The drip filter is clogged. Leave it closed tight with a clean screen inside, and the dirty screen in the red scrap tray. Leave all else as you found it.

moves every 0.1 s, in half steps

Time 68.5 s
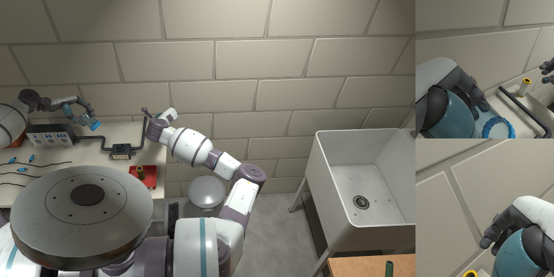C549 R444773520455566561581500559052t521522653i530595655m505595654e542750409 L358757503561576476464500407041t521473653i529409654m506413653e301704381

hold
hold
hold
hold
hold
R498516499t500504500i500496500m500497500
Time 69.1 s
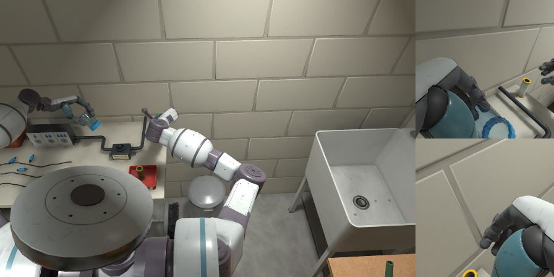C549 R444773520456565561581500559052t521522653i530594655m505594654e541751408 L358757503561576476464500407041t521473653i529409654m506413653e301704381

R496530500t500506500i500494500m500495500
R489540508i500494500
R484536521t500499500i500499500m501500500e474508506
R480536528t500504499i500496499m500499500e470504509
R480534528t499500500i500499500e468506508
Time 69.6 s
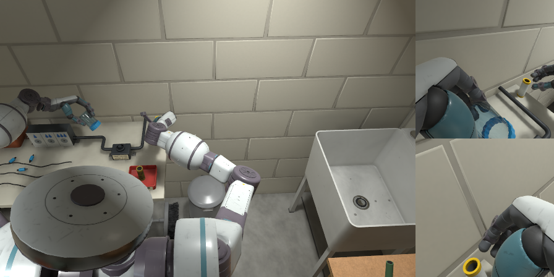C549 R440783524455566561581500559040t522528653i530587654m506590654e537754409 L358757503561576476464500407041t521473653i529409654m506413653e301704381

R483532523t500502500i500498500m500499500e471508507
R488526518t501508499i500494499m500497499e476506505
R490518513t500500501i500501500m500499500
R494512510m500499500
Rm500500501
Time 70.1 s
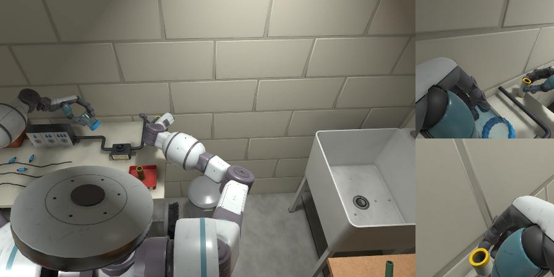C549 R437788528456566561581500559038t521529654i530587655m506588654e531755410 L358757503561576476464500407041t521473653i529409654m506413653e301704381

Rt500499500
hold
R500500500
Rt500503500i500498500m500498500
Rt500506500i500495500m500495500
Rm500495500
Rt500505500i500495500m500495500
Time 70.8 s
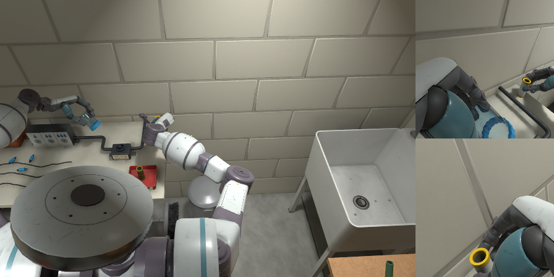C549 R437788528456566561581500559029t521534653i530583655m506583655e531755410 L358757503561576476464500407041t521473653i529409654m506413653e301704381

Rt500504500i500495500m500495500
Rt500505500i500495500m500494500
Rt500500499i499500500m500494500
Rm500494500
Rt500505499i500496499m500499499
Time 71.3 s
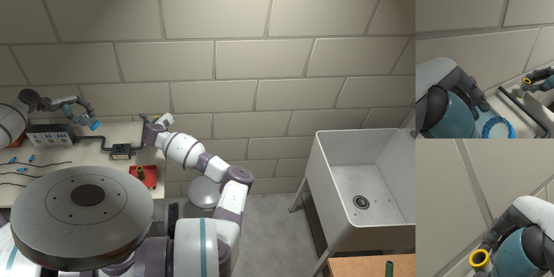C549 R437788528456566561581500559023t522535653i529581655m506576655e531755410 L358757503561576476464500407041t521473653i529409654m506413653e301704381

Rt501512498i500492498m500499498
R500498500t501513497i500492498
R500482500m500497499 Lt504464489m501510497
R500464500
R498440499i500492498e505474512
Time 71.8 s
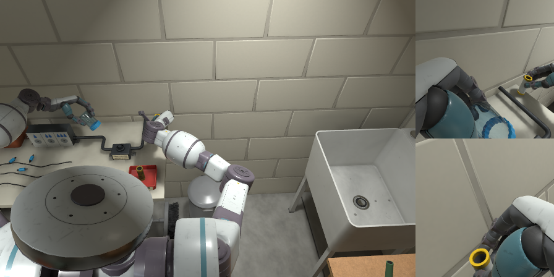C549 R437783528455565561581500559020t521538653i530580655m505577654e531755410 L358757503561576476464500407041t521473653i529409654m506413653e301704381

R496424495t501511498e507466516
R487416486500496500500t502512498i500491498e509468517
R474428469498492499500t502512497e509476512
R456446451500484500500t502513497e509486505
R440464435500480500500t502513496i499490497m501496498e507496499
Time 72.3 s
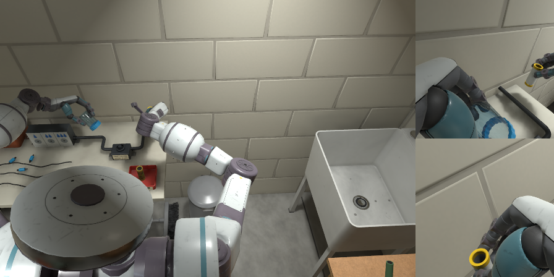C549 R430765520451565557576500565020t521538653i530580655m505577655e533748413 L358757503561576476464500407041t521473653i529409654m506413653e301704381

R433488424500476500500t502514496i499489497e505506496
R427496421500474500500e501510494
R426496422500474500500e498508495
R426498420500474500500e495508497
R426502420500474500500e492510498
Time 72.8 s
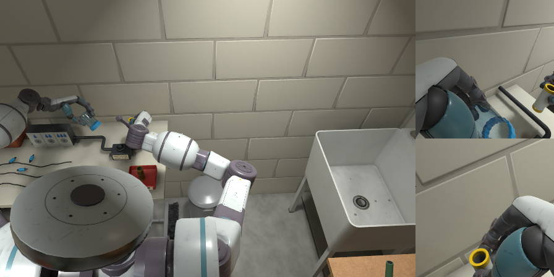C549 R410764499440565545560499580020t521538653i530580655m506577654e533750412 L358757503561576476464500407041t521473653i529409654m506413653e301704381

R427502421497474501500e489508499
R433506426497476501500e488510498
R442512436500478500500e488512498
R463522459500486500500e493514496
R485524485e498512495
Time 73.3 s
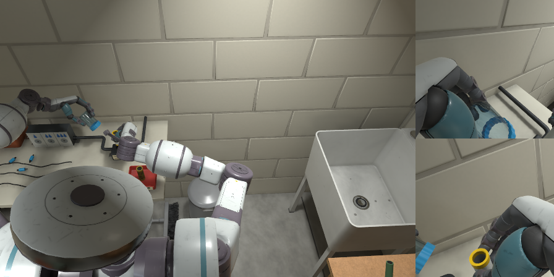C549 R396767482433566534545500589020t521538653i530580655m506577654e530753411 L358757503561576476464500407041t521473653i529409654m506413653e301704381

R498516499
hold
hold
R500500500
hold
R502504501498500499500
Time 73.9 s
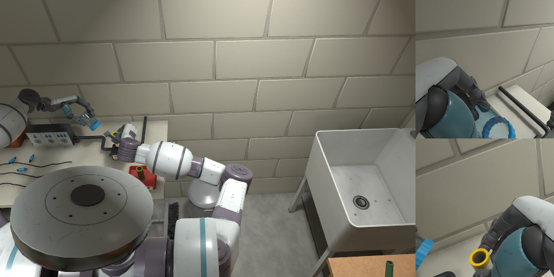C549 R396768482433566534545500589020t521538653i530580655m506577654e530754411 L358757503561576476464500407041t521473653i529409654m506413653e301704381

R503506502497500498500
R503510502497500498500
R500514500
R500518500
R500518500
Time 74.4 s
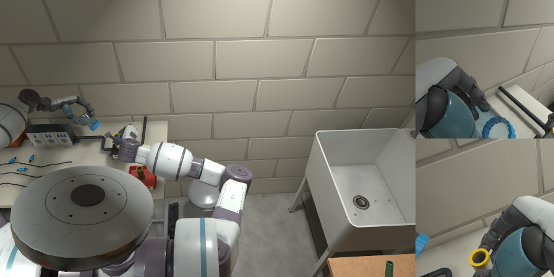C549 R396772483433567533545501589020t521538653i530580655m506577654e530755410 L358757503561576476464500407041t521473653i529409654m506413653e301704381

R500518500
R500522500e502504497
R500522500
R499516502
R498512499
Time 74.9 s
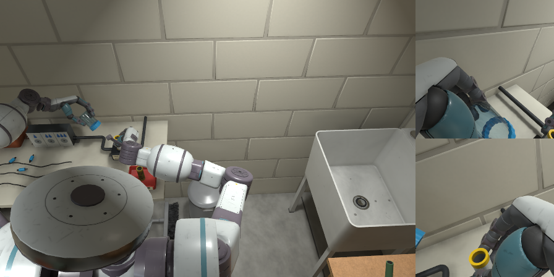C549 R396775483433567533545501589020t522538653i530580655m506577654e530756409 L358757503561576476464500407041t521473653i529409654m506413653e301704381

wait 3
Rt501507499i500494499m500498500
Rt501500500i500499500m500499500
Rt500499500i500501500m500501500
hold
Rt499500500i500501500m500502500
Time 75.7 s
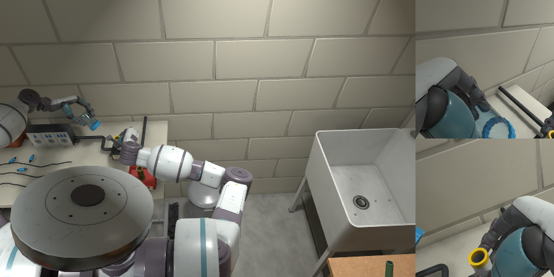C549 R396776483433567533545501589023t522536654i530582655m506578654e530756409 L358757503561576476464500407041t521473653i529409654m506413653e301704381

Rt500499500i500501500
Rt500495500i500505500m500506500
Rt500492499i500508499m500509500
Rt500490499i500509499m500511500
Rt499492500m500508500
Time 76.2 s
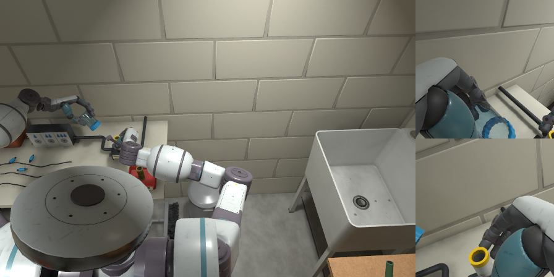C549 R396776483433567533545501589043t522527653i530591654m506589654e530756409 L358757503561576476464500407041t521473653i529409654m506413653e301704381

hold
hold
R503492499
R505480498
R509462496
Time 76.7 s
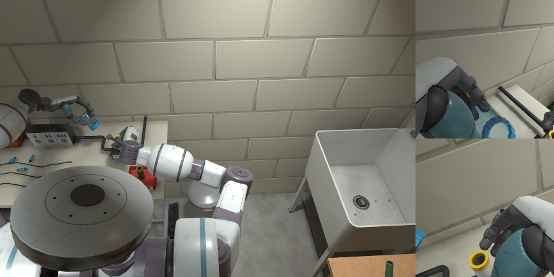C549 R397773482433567533545501589048t521523653i530592654m506592654e531756409 L358757503561576476464500407041t521473653i529409654m506413653e301704381

R513446493e512474511
R520436493e517466514
R527434492500502500500e524468511
R546446491498506499500e533474502 L506498497500496504500
R569458490498508499500e550480493 L519492490501492510500
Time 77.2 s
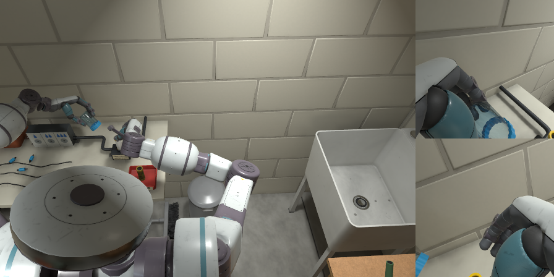C549 R405758480434567534548501588048t521523653i530592654m506592654e536749412 L359757503560577477466499406041t521473653i529409654m506413653e301703381

R588468490498512499500e562484484 L537484479504484518500
R596476487499514497500e566488480 L553482470505474528500
R585476490499512497500e556486481 L559474469506470531500
R566486493499510497500e544490483 L553480470503468527500
R550492496499508497500e533492486 L546484475502468526500
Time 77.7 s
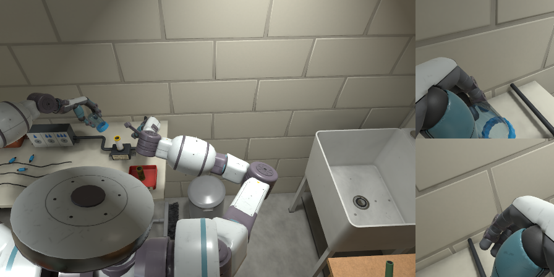C549 R427752478439568541557501583048t521523653i530592654m506592654e551745407 L372752496544589493490498401041t521473653i529409654m506413653e295687373

R544494499498508499500e529492489 L542488478500468525500e508436502
R545492497498508499500e532492488 L544490479500466525500e512464511
R553488495499508497500e536490485 L544488479496460528500e517494523
R558486494499508497500e537488482 L543484480494452527500e528496541
R560488495498508499500e540488481 L542488482493446528500
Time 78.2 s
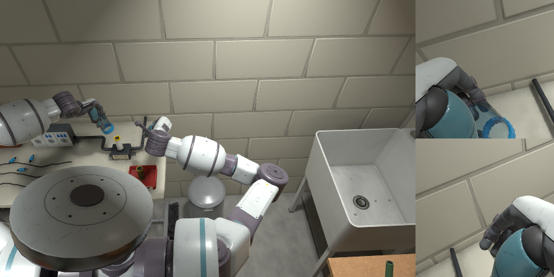C549 R440750477443570544562501578048t521523653i530592654m506592654e560743403 L382749491523597504527497404041t521473653i529409654m506413653e298678376

R574486495498512499500e548484476 L546490482491434529500
R589482492499514497500e556482469 L551492483486418529500
R599478491499514497500e562478463 L550494484485408524500
R599482491499514497500e561476461 L543500485486406517500e626470602
R585482492499512497500e553476466 L530502487487404511500e619480587
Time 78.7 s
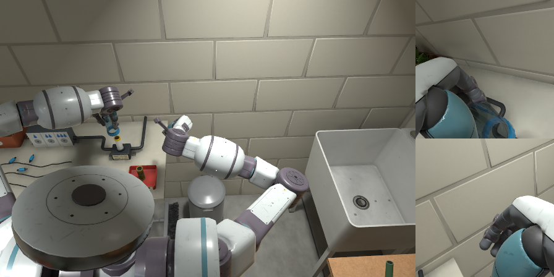C549 R465745475450571551572500570048t521523653i530592654m506592654e575738394 L393748486503600503586499450041t521473653i529409654m506413653e323669399

R567484494499512497500e542480470 L521504491489404508500e607496571
R549488495498508499500e530486478 L514510492493420505500e587492553
R536490497498506499500e523488483 L509506496496442503500e564484533
R522496498 L506504497497466501500e536492518
hold
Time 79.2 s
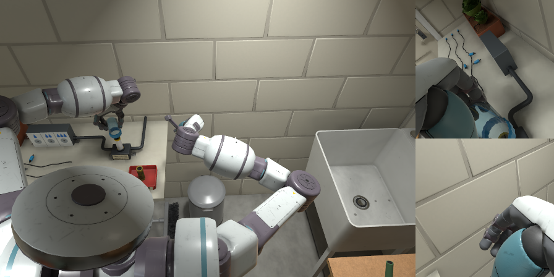C549 R476742475454572552575500566048t521523653i530592654m506592654e583734388 L395749485500600501600500502041t521473653i529409654m506413653e341666411

R498500499 L501500498497498501500
hold
hold
hold
hold
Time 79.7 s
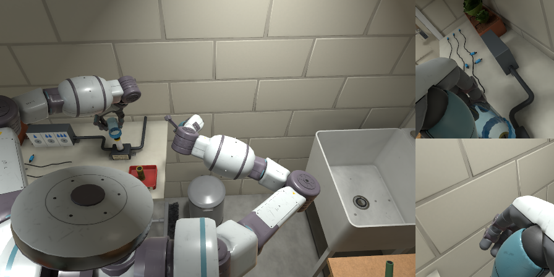C549 R475743474454572552575500566048t521523653i530592654m506592654e583734388 L395749485500600500600500502041t521473653i529409654m506413653e342666411

hold
hold
L500510500
L500522500
L500538500
L500546500
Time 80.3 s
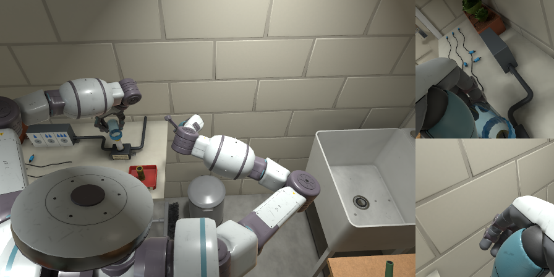C549 R475742474454572552575500566048t521523653i530592654m506592654e583734388 L395753485500600500600500502041t521473653i529409654m506413653e342669412

L500550500
L500550500e505522507
L498552499e507522508
L500548500e504518505
L501540498e501518503
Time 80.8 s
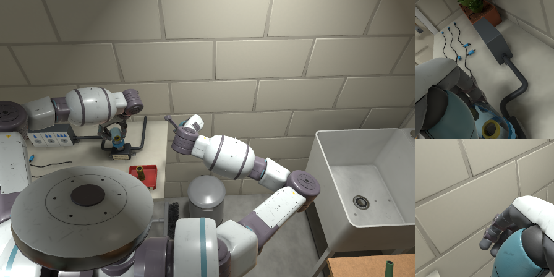C549 R475743474454572552575500566048t521523653i530592654m506592654e583734388 L395767485500600500600500502041t521473653i529409654m506413653e343675414

L500528500
L500522500
L500516500
L500514500
L500514500
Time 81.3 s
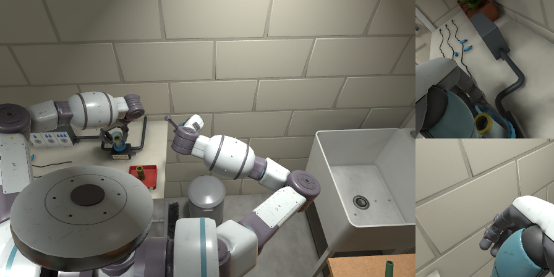C549 R475742474454572552575500566048t521523653i530592654m506592654e583734388 L395773485500600500600500502041t521473653i529409654m506413653e344678414

L500510500
L499508502t507464489i500525494m501510497
hold
L498508503
hold
hold
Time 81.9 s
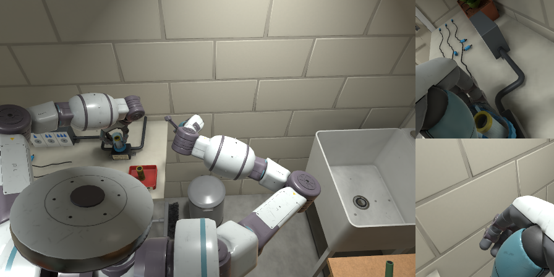C549 R475742474454572552575500566048t521523653i530592654m506592654e583734388 L395774484500600500600500502041t521473653i530409654m506413653e344679415

L498508503500524500500
L498508503500550500500e472486484
L498508503499576497500e452476471
L500508504499596497500e434476459
L500508504501608498500e422480447
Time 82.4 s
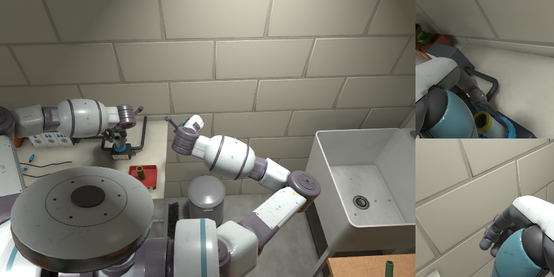C549 R475742474454572552575500566048t521523653i530592654m506592654e583735388 L395774484500600500583500445041t521473653i530409655m506413653e335674409

L500508504501610498500e415486439
L503508504499610497500e413492434
L503508504499608497500e420500435
L503508502501602498500e432504442
L503508502501594498500e450504454
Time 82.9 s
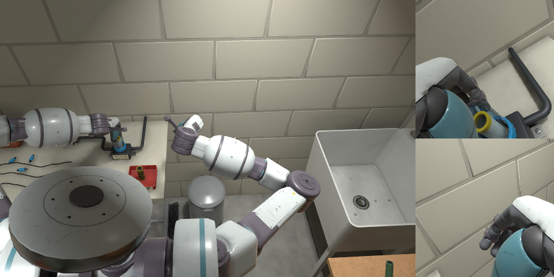C549 R475742474454572552575500566048t521523653i530592654m506592654e583734388 L395774484498600500503500400041t521473653i530409655m506413653e315671393

L506508501499580497500e472484468
L506506501499562497500e493472484
L506506501499550497500
L505506498499546497500
L505506498499546497500
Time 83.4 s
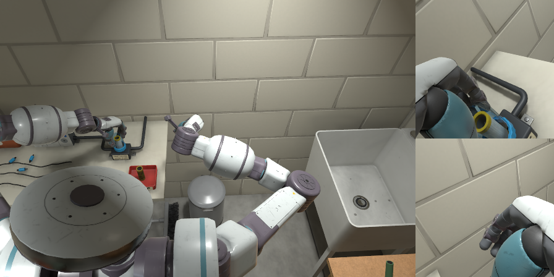C549 R475742474454572552575500566048t521523653i530592654m506592654e583734388 L395774484500600501453500412041t521473653i530409655m506413653e311667389

L507506499498546499500e497510501
L507506499498544499500e485546498
L507506499498544499500
L505506498500544500500
L506506497500544500500
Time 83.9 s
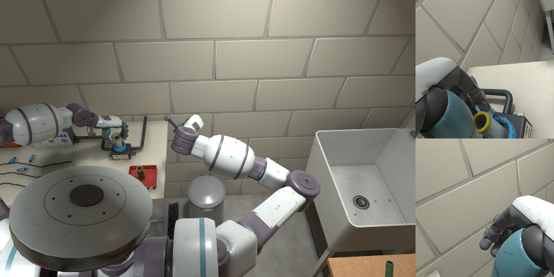C549 R475742474454572552575500566048t521523653i530592654m506592654e583734388 L395774485499600501422500437041t521473653i530410655m506413653e308677388

L508506498498548499500
L508504498498558499500e507560516
L506504497499566497500
L506506497500572500500t507463488e531546535
L506506497500584500500
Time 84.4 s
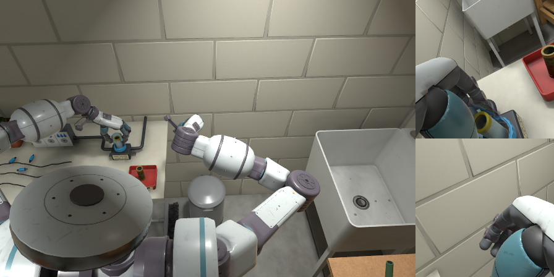C549 R475743474454572552575500566048t521523653i530592654m506592654e583734388 L395774485500600501401500488041t522473653i530410655m506413653e310691392

L506506497499596502500e568534563
L505506496497604501500
L505504496499608502500e595514571
L503506495499610502500
L503506495499610502500e602500564
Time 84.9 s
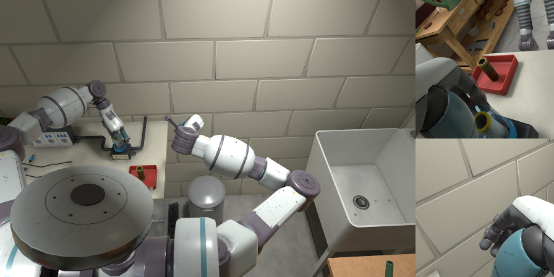C549 R475742475454572553575500566048t521523653i530592654m506592654e583734388 L395774485501600501433500574041t523474653i530410655m506414653e331697409

L500506496498610503500
L500506496500610504500e586488543
L499506497500610504500
L497506498501598503500e549480523
L497504498499560502500
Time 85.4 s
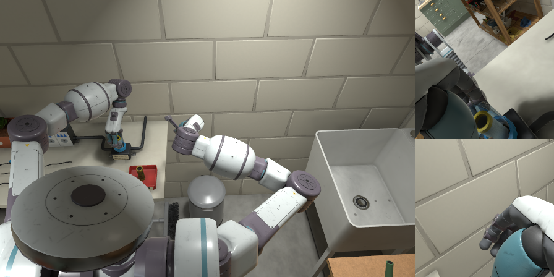C549 R476743474454572552575500566048t521523653i530592654m506592654e583734388 L396774484501600500518500598041t524473653i530410655m506414653e350694418

Lt503463488m500508497
L496504500501504503500
hold
hold
L496504500500500500500t502474493i500518496m501506498
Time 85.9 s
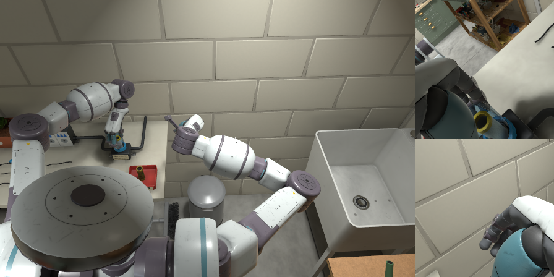C549 R475742474454572552575500566048t521523653i530592654m506592654e583734388 L396774484500600500522500597041t523473653i530410655m505414653e352693419

Lt501492499i500505500m500502500
Lt500501500i500499500m500499500
hold
L497506501t501500500i500499500m500499500
Li500499500m500499500
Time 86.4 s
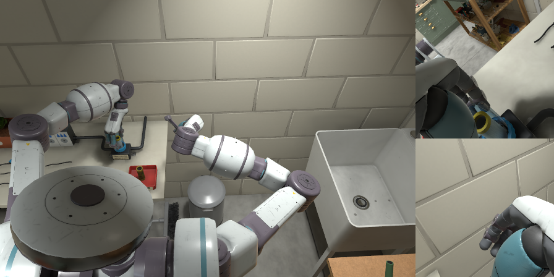C549 R475742474454572552575500566048t521523653i530592654m506592654e583734388 L395775484500600500522500597046t522477653i530408655m505412653e351693419

Lt501502500i500497500m500497500
L500500500t500506500i500493500m500491501
Lt500507500i500495500m501491501
Lt499503500i500498500m501495501
L500500500500494500500i500501500
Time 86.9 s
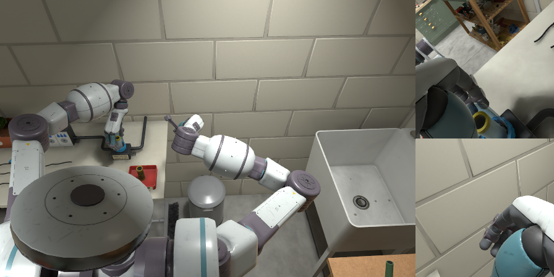C549 R475742474454572552575500566048t521523653i530592654m506592654e583734388 L395775484500600500522500598060t522482653i530402655m506403654e351694419

L500500500500470500500t499498500
L500500500500442500500e480512491
L500500500500418500500t500499500
L498498499501402498500e438514472
L498500499499394497500e421510461
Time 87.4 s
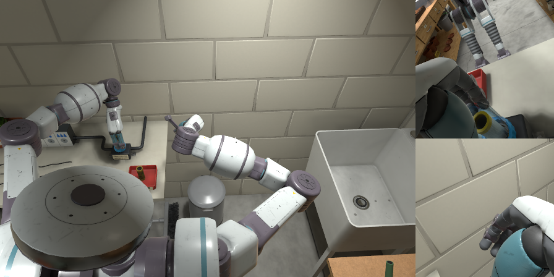C549 R475743475454572552575500566048t521523653i530592654m506592654e583734388 L395775484499600501458499591058t521481653i530403655m506403654e344697416

L498498499499390497500
L501496498499392497500e402500441
L499498497500392496500
L500496500502392497500e401484427
L498500499502394497500
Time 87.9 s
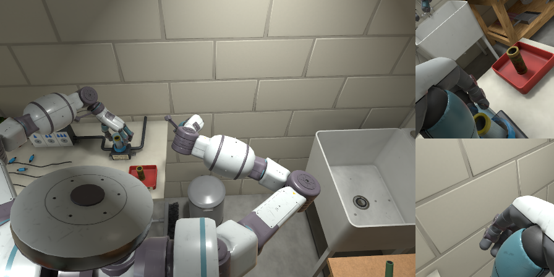C549 R475742474454572552575500566048t521523653i530592654m506592654e583734388 L395775484498600499401498515058t521481653i530403655m506403654e320695401

L500498500502402497500e427466434
L501500498502412497500
L501498498502424497500e462452458
L501498498502438497500
L500500500503446499500
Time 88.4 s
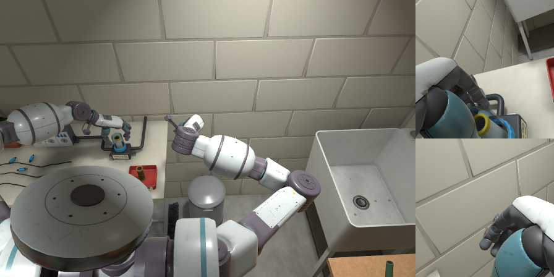C549 R475742474454572552575500566048t521523653i530592654m506592654e583734388 L395774484500600499415500447058t521481653i530403655m506403654e308684389

L501502498502450501500e504436493
L501500498502452501500
L501498498500454500500
L501502498500456500500e507468499
L500500500500458500500e492504493
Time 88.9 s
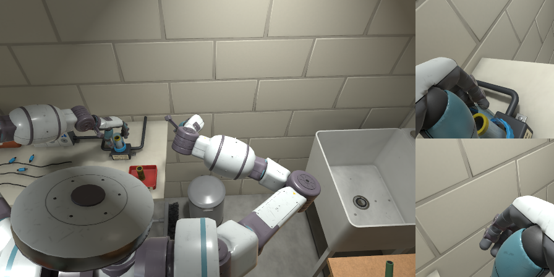C549 R475743474454572552575500566048t521523653i530592654m506592654e583734388 L396775484500600499445499417058t521481653i530403655m506403654e310670388

L500502500500456500500e487532495
L499498502502452501500e487536495
L500502500500442500500
L499498502502434501500
L502502501501428503500e526512531
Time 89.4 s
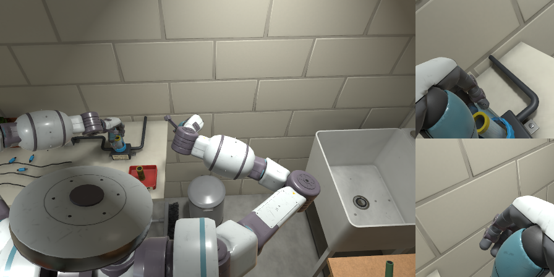C549 R475742474454572552575500566048t521523653i530592654m506592654e583734388 L395774484501600500493500400058t521481653i530403655m506403654e309678389

L502502501499412502500
L502502501499400502500e564504561
L502498501499394502500e578496566
L500500500498392503500
L501502498498392503500e590514568
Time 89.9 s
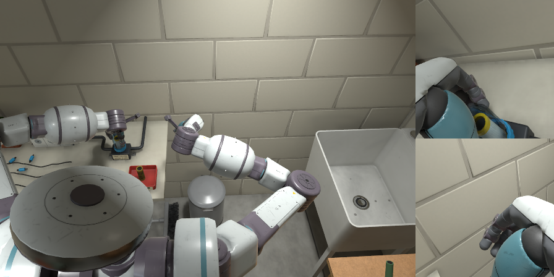C549 R475742474454572553575500566048t521523653i530592654m506592654e583734388 L395774485502600501575499434058t521481653i530403655m506403654e324679402

L501506498497392505500
L501502498495392504500e585524554
L501500498496406503500
L504498497496444503500
L503504495
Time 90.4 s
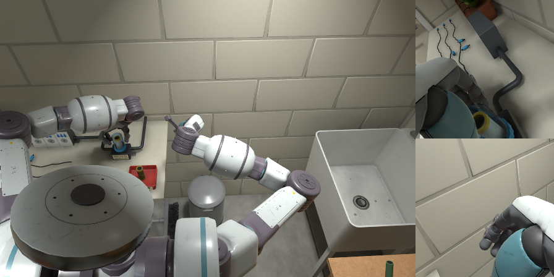C549 R475743475454572552575500566048t521523653i530592654m506592654e583734388 L395774485500600500600500502058t521481653i530403655m506403654e341685414

hold
hold
Lt500498500i500503500m500502500
Lt500494500i500506500m500506500
Lt500491500i500509500m500509500
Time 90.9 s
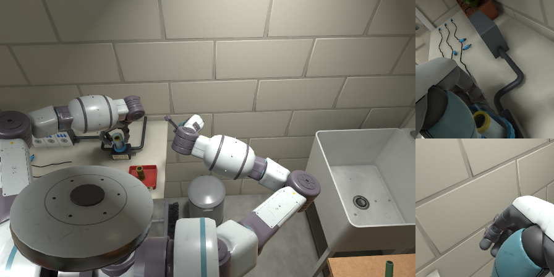C549 R475743474454572552575500566048t521523653i530592654m506592654e583734388 L395774485500600500600500502050t521477653i530407655m506407654e342686414

Lt500490500i500506500m500510500
Lt500502500i500501500m500501500
Lt501491498i500508498m500502499
Lt502476494i500517496m500506497
Lt503464489i500524493m500511496
L500500500500506500500t503464489i499525493m500511496
